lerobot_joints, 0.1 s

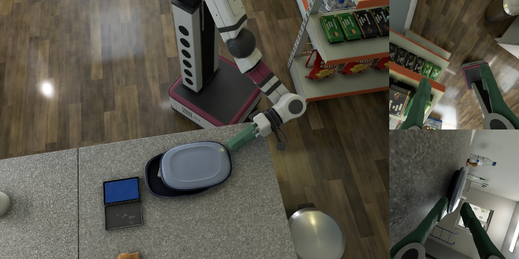R joints 30 10 31 -54 -100 34, 382 -473 46, -38 -89 -25, -10 -23 97, 28. L joints 52 6 63 11 -112 13, 563 213 125, 0 0 -100, 0 -100 0, 100. Torso joints 856. Camera 539 -814 997, -27 30 -91, 80 60 -4
{"right_j1.pos": 29.5, "right_j2.pos": 10.4, "right_j3.pos": 31.5, "right_j4.pos": -54.4, "right_j5.pos": -99.6, "right_j6.pos": 34.1, "right_grip.pos": 28, "left_j1.pos": 52.4, "left_j2.pos": 6.4, "left_j3.pos": 62.5, "left_j4.pos": 11.3, "left_j5.pos": -112.5, "left_j6.pos": 13.2, "left_grip.pos": 100, "t1.pos": 855.8}

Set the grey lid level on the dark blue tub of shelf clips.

{"right_j1.pos": 27.5, "right_j2.pos": 11.8, "right_j3.pos": 36.3, "right_j4.pos": -53.7, "right_j5.pos": -100.4, "right_j6.pos": 31.1, "right_grip.pos": 28, "left_j1.pos": 52.5, "left_j2.pos": 6.4, "left_j3.pos": 62.3, "left_j4.pos": 11.3, "left_j5.pos": -112.4, "left_j6.pos": 13.1, "left_grip.pos": 100, "t1.pos": 855.8}
